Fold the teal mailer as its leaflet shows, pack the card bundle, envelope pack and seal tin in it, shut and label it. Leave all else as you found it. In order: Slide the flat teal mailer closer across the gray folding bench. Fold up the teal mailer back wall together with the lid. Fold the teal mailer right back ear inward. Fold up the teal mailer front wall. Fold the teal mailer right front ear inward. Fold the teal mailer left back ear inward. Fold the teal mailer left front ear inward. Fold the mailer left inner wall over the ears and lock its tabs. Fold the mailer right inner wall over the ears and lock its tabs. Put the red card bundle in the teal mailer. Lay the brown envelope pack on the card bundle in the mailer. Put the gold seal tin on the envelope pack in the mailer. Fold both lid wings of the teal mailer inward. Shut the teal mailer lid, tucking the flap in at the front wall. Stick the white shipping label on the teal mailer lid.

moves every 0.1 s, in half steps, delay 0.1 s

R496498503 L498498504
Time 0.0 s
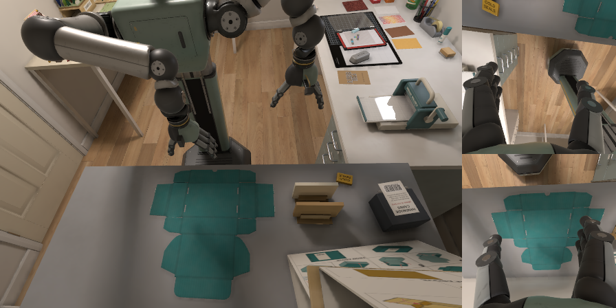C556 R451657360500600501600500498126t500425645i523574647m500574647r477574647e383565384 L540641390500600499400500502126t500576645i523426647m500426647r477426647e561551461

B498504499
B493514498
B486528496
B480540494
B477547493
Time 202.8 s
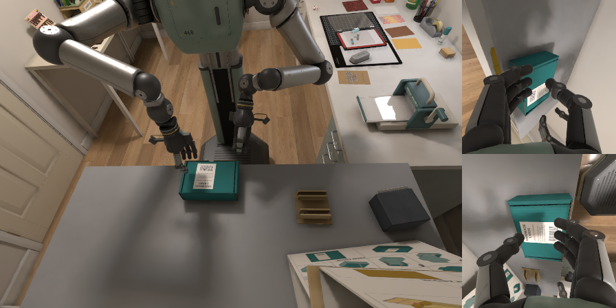C556 R440677362512598482507518598050t500465645i523533647m500533647r477533646e369579402 L490682375481572433495431428022t500520645i523481647m500481646r477481646e571660450

R474492500499498494500 L524486491504500499500e534440422
R476490500499498494500 L521488493506500499500e544430436
R476488500499500492500 L521488495506500501500e541436456
R475488502499500492500 L519484497506502501500e532450475
R467488501499498492500 L521482497508502501500e529458482
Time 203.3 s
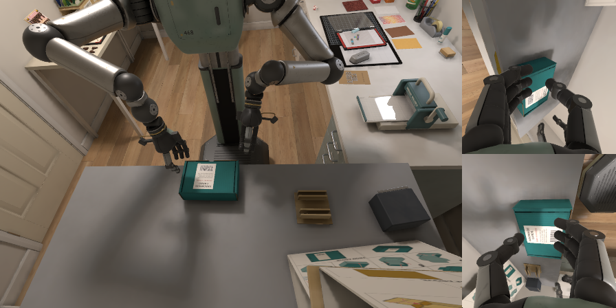C556 R433675361519596482506518598050t500465645i523533647m500533647r477533646e358579408 L496679373480575436496434425022t500520645i523481647m500481646r477481646e579647436

R440478497498496484500 L534472491512504504500e544436489
R420470496499496478500 L543466486514506504500e556420494
R427472499499496480500 L534468489510504503500e542434500
R451482501498498486500 L519482497506502501500e522462499
R480492501 L508494499
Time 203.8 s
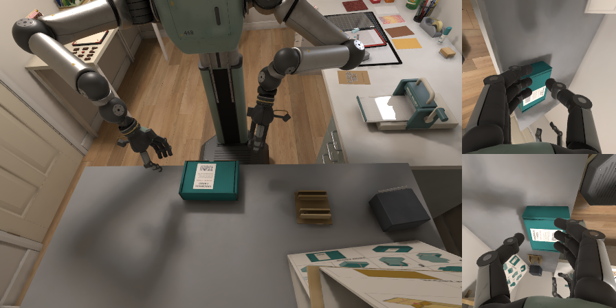C556 R418669360534592482506517598050t500465645i523533647m500533647r477533646e341581423 L505672371476579444495442419022t500520645i523481647m500481646r477481646e590630434

L504498499
hold
hold
hold
R497498504
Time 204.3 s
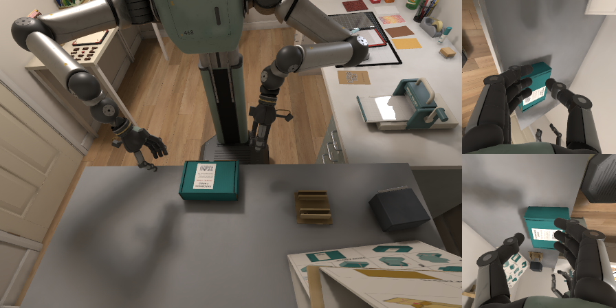C556 R416668360536591481507517598050t500465645i523533647m500533647r477533646e339581425 L506672370476580445495443418022t500520645i523481647m500481646r477481646e591628433

L499498504
L499498504
R500498502 L499498504
hold
hold
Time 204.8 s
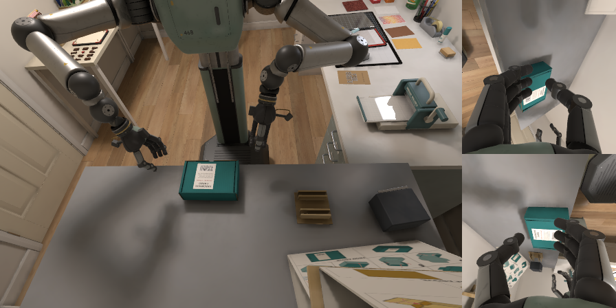C556 R415668360536591481507517598050t500465645i523533647m500533647r477533646e338581425 L506671371476580445495443418022t500520645i523481647m500481646r477481646e591628433

hold
hold
hold
hold
hold
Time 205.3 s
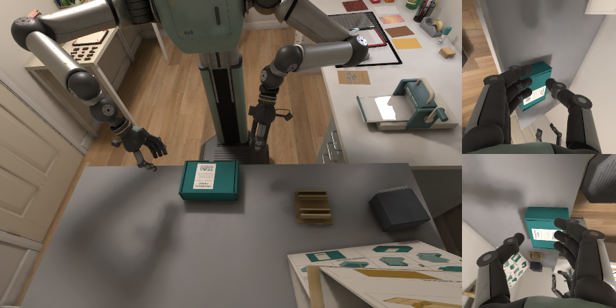C556 R415668360536591481507518598050t500465645i523533647m500533647r477533646e338581425 L506671371476580445495443418022t500520645i523481647m500481646r477481646e591628433

hold
hold
hold
hold
hold
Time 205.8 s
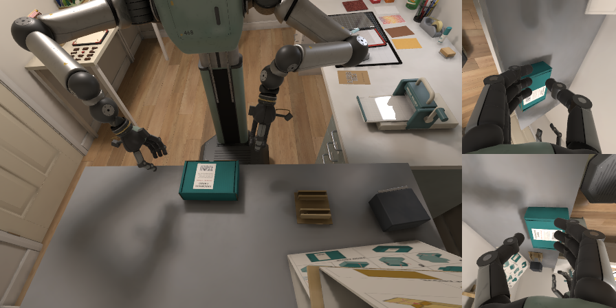C556 R415668360536591481507518598050t500465645i523533647m500533647r477533646e338581425 L506671371476580445495443418022t500520645i523481647m500481646r477481646e591628433

done
